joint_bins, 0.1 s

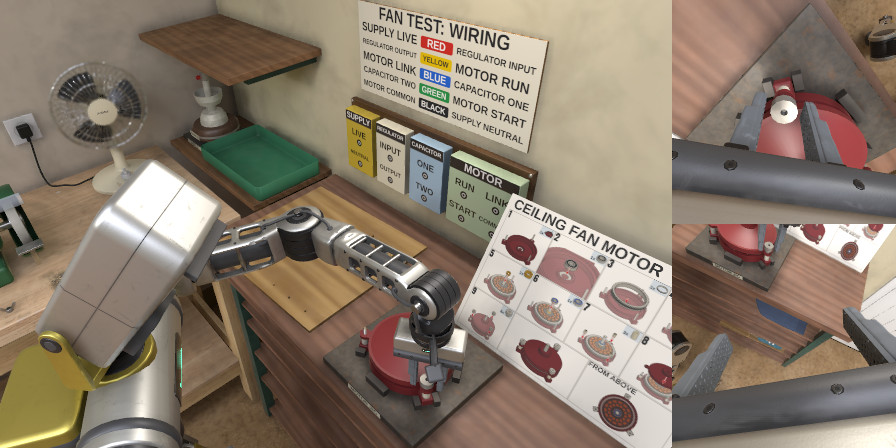R joints 102 114 -50 144 -52 68 -26, 269 -259 263, 66 46 -59, 74 -52 42, 110. L joints 96 2 -88 64 -85 95 -60, 499 -28 85, 0 0 -100, -85 53 1, 35. Torso joints 359. Base. Camera 267 -515 831, 15 78 -60, 97 -24 -7

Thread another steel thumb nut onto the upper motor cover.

128 128 128 128 128 128 128 255 129 128 129 127 129 129 128 81 128 128 128 128
